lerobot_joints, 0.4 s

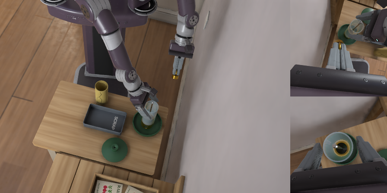R joints -43 61 20 64 78 16 78, 459 264 161, 19 54 -82, 95 -32 0, 82. L joints 44 -18 62 108 77 24 60, 353 348 302, 52 -5 -85, -10 -100 -1, 5. Torso joints 773. Base. Camera 1085 134 1338, -50 7 -86, -4 99 11
{"right_j1.pos": -42.9, "right_j2.pos": 60.7, "right_j3.pos": 19.8, "right_j4.pos": 64.3, "right_j5.pos": 78.1, "right_j6.pos": 15.9, "right_j7.pos": 78.5, "right_grip.pos": 87, "left_j1.pos": 43.6, "left_j2.pos": -18.4, "left_j3.pos": 62.2, "left_j4.pos": 108.3, "left_j5.pos": 76.6, "left_j6.pos": 23.6, "left_j7.pos": 59.8, "left_grip.pos": 5, "t1.pos": 772.6, "forward.pos": 0.0, "left.pos": 0.0, "turn_left.pos": 0.0}

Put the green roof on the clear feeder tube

{"right_j1.pos": -39.5, "right_j2.pos": 44.1, "right_j3.pos": 35.7, "right_j4.pos": 68.3, "right_j5.pos": 90.6, "right_j6.pos": 16.2, "right_j7.pos": 65.3, "right_grip.pos": 87, "left_j1.pos": 43.5, "left_j2.pos": -18.6, "left_j3.pos": 62.3, "left_j4.pos": 108.4, "left_j5.pos": 76.7, "left_j6.pos": 23.6, "left_j7.pos": 59.7, "left_grip.pos": 0, "t1.pos": 772.7, "forward.pos": 0.2, "left.pos": 0.0, "turn_left.pos": 0.0}
